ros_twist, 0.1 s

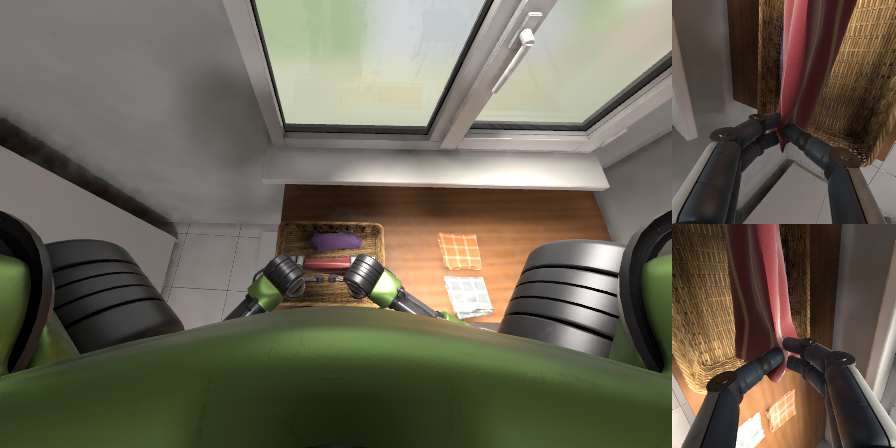R 258 -62 263, 57 0 -82, 82 -1 57, 0, tips 0 -9 144, 12 7 146, -12 7 146. L 258 120 264, 57 0 -82, -82 1 -57, 0, tips 0 8 144, 12 -9 146, -12 -10 146. Base. Head 0 69. Camera 86 3 1071, 36 0 -93, 0 -100 0

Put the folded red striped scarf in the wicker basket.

right_twist: {linear: {x: -0.019, y: -0.009, z: -0.027}, angular: {x: 0.01, y: 0.05, z: 0.00}}
right_gripper: {position: 0.000}
right_thumb: {thumb_x: 0.000, thumb_y: 0.000, thumb_z: 0.000}
right_index: {index_x: 0.000, index_y: 0.000, index_z: 0.000}
right_middle: {middle_x: 0.000, middle_y: 0.000, middle_z: 0.000}
left_twist: {linear: {x: -0.019, y: -0.010, z: -0.026}, angular: {x: 0.00, y: 0.05, z: 0.00}}
left_gripper: {position: 0.000}
left_thumb: {thumb_x: 0.000, thumb_y: 0.000, thumb_z: 0.000}
left_index: {index_x: 0.000, index_y: 0.000, index_z: 0.000}
left_middle: {middle_x: 0.000, middle_y: 0.000, middle_z: 0.000}
cmd_vel: {linear: {x: 0.000, y: -0.004}, angular: {z: 0.00}}
head: {pan: 0.00, tilt: 0.00}
